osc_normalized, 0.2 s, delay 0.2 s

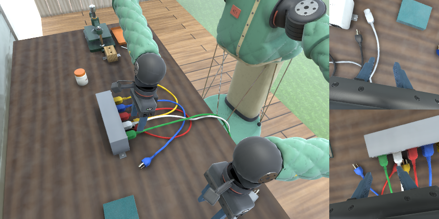R 840 224 113, 25 -5 -97, -19 -98 0, 60. L 831 579 127, 33 -7 -94, -19 -98 0, 46. Camera 1037 682 712, -37 -56 -74, -84 54 1

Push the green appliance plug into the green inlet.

[-0.047, 0.015, 0.055, 0.000, 0.000, 0.000, -0.10, 0.000, 0.000, 0.000, 0.000, 0.000, 0.000, 0.16]
